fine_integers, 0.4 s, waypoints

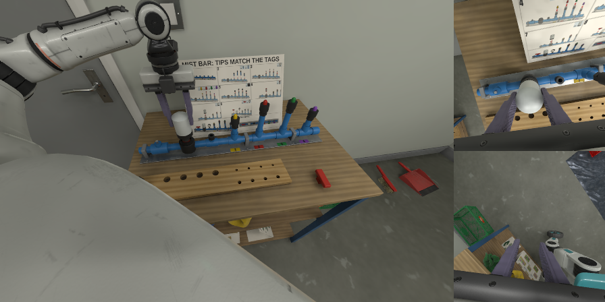R 320 -384 193, 1 0 -100, -100 7 -1, 45. L 394 393 151, 0 0 -100, 64 -76 0, 54. Base. Head 33 49. Camera 135 43 467, 55 36 -75, 55 -84 0
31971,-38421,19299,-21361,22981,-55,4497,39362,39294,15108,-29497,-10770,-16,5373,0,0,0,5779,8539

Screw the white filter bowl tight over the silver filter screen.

31957,-38433,19281,-21361,22981,-58,4497,39370,39302,13527,-29513,-10788,-39,4411,-1,1,-3,5767,8538
